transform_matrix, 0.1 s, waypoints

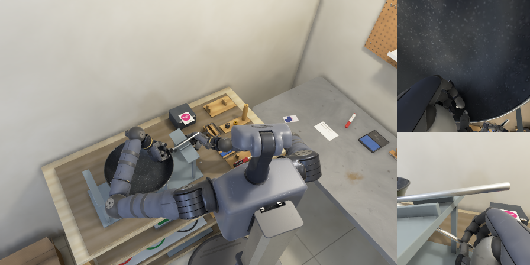R 534 92 105, 13 67 -73, 93 16 32, 0, tips 18 41 106, 19 55 107, 7 45 63, -11 43 56, -22 42 51. L 486 205 181, 27 -83 -49, 58 -27 77, 4, tips 18 -33 106, 18 -61 108, 7 -44 68, -10 -41 60, -22 -40 55. Base. Camera -417 386 1478, 58 -22 -78, -33 -94 2
right matrix: -0.334 0.933 0.132 0.534 0.723 0.165 0.670 0.092 0.604 0.320 -0.730 0.105; gripper: 0.000; thumb: 0.018 0.041 0.106; index: 0.019 0.055 0.107; middle: 0.007 0.045 0.063; ring: -0.011 0.043 0.056; little: -0.022 0.042 0.051
left matrix: 0.771 0.578 0.268 0.486 0.490 -0.270 -0.829 0.205 -0.407 0.770 -0.491 0.181; gripper: 0.004; thumb: 0.018 -0.033 0.106; index: 0.018 -0.061 0.108; middle: 0.007 -0.044 0.068; ring: -0.010 -0.041 0.060; little: -0.022 -0.040 0.055
base: 0.000 0.000 0.000

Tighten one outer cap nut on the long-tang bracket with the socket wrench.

right matrix: -0.349 0.904 0.247 0.536 0.722 0.092 0.685 0.093 0.597 0.418 -0.685 0.105; thumb: 0.022 0.065 0.088; index: 0.028 0.025 0.075; ring: -0.010 0.043 0.056; little: -0.021 0.041 0.051
left matrix: 0.771 0.578 0.269 0.486 0.491 -0.270 -0.828 0.204 -0.406 0.770 -0.491 0.180; thumb: 0.017 -0.034 0.106
base: 0.000 0.000 -0.001
